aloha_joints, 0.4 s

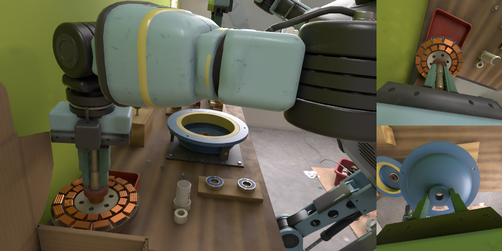R joints 152 60 -99 111 -67 102 43, 441 -305 272, 0 0 -100, 16 -99 -1, 49. L joints 126 38 -102 69 -82 84 -52, 633 304 101, 1 -1 -100, -99 -14 -1, 16. Torso joints 373. Base. Camera 484 689 387, 1 -91 -42, -99 -5 9
[2.206, 0.661, -1.774, 1.202, -1.434, 1.473, -0.904, 0.15, 2.649, 1.043, -1.719, 1.931, -1.178, 1.786, 0.748, 0.44, 0.373, 0.000, 0.000, 0.000]

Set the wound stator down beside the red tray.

[2.202, 0.661, -1.772, 1.200, -1.434, 1.473, -0.907, 0.51, 2.651, 1.043, -1.718, 1.931, -1.176, 1.788, 0.748, 0.35, 0.374, 0.000, 0.000, 0.000]
